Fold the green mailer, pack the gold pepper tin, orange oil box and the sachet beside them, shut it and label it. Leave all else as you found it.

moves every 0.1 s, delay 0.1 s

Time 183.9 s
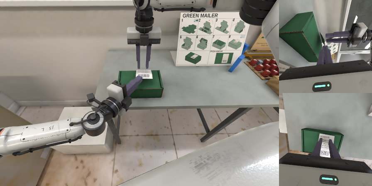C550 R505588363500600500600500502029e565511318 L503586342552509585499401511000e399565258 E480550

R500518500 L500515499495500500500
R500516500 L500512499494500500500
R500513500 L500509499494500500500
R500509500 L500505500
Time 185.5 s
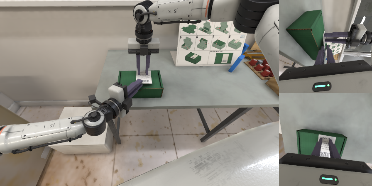C550 R506597363500600500600500502029e565515320 L503592341552519583499403523010e400563259 E480550

L500499470483500499500
L501504472483500500500
L500524484489500501500
L500541498496500500500
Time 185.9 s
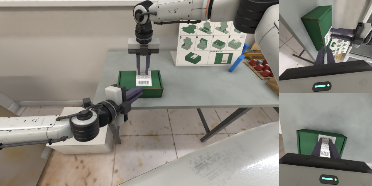C550 R505597363500600501600500502029e565515320 L503593329552538576499411545010e396551261 E480550

L500533508
R500504498e500497499 L500514513
R500505490 L500504510
R501505481
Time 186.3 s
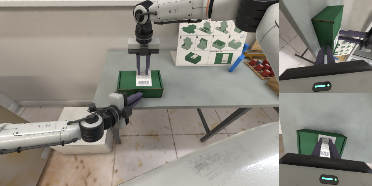C550 R506598363500600501600500502029e565515319 L503604333553539576499412547010e398558260 E480550

R501505475
R501505474 L499500501
R501505474
R501505474
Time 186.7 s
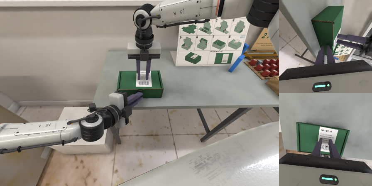C550 R506598353500600502600500503029e569512318 L503604332553539575499412547010e398558260 E480550

R502505475
R501503476 L500500500
R501495484 L501500493
R501487494 L501500487e498499499
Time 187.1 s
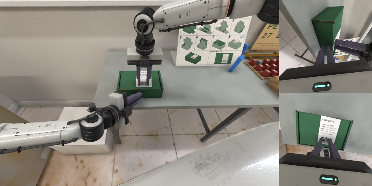C550 R506598344500600501600500503029e573510317 L503604332552539576499412547010e398558260 E480550

R500487499 L501500490e498499499
R500495500 L500500497e500499500
Le500499500
hold
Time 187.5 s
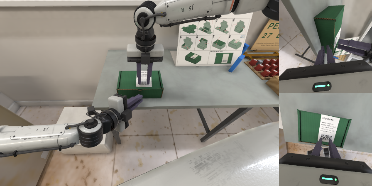C550 R506594343500600500600500502029e574508316 L503604329552539576498412547010e398558259 E480550

R500497500500500500521 L498498499499500500540
R505482500 L487488498492500500500
R513467501 L476478498484500500500
R526468500 L471472496481501500500
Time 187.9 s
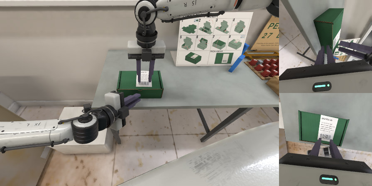C550 R508589343500600500600500502047e575507315 L499601328552545572498416554020e396553259 E480550

R537478500e532492486 L472472495481501499500
R537485501 L476475496483500499500
R533488501 L479478497486500500500
R528491501 L482481498488500500500e521425488
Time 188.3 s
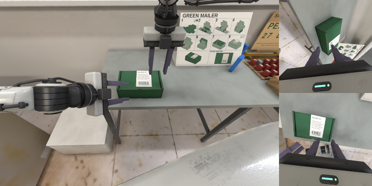C550 R522579343499600500600501502050e588503310 L488590326553562557498433574050e391521256 E480550

R517495500 L489487499493500500500e521448492
L495495501498499500500e510479497
Le503496500
Le501500501
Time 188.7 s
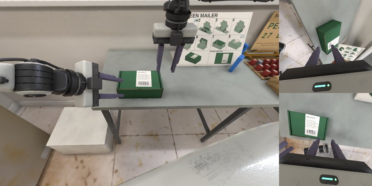C550 R529577343500600500600500502050e594504307 L483586326553567552498439580050e397500252 E480550

hold
hold
L500500500
hold
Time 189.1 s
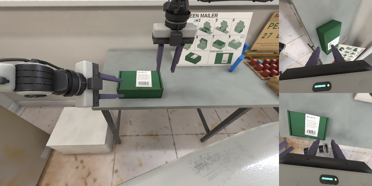C550 R528577343500600500600500502050e594504307 L483586326553567552498439580050e397500252 E480550

hold
hold
hold
hold
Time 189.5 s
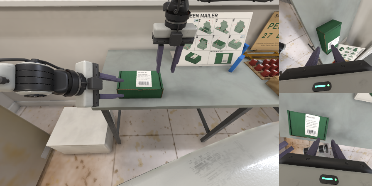C550 R528577343500600500600500502050e594504307 L483586326553567552498439580050e397500252 E480550

hold
hold
hold
hold
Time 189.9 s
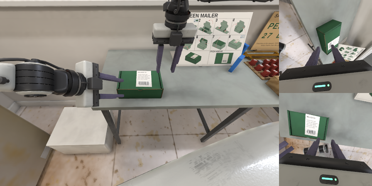C550 R528577343500600500600500502050e594504307 L483586326553567552498439580050e397500252 E480550

done
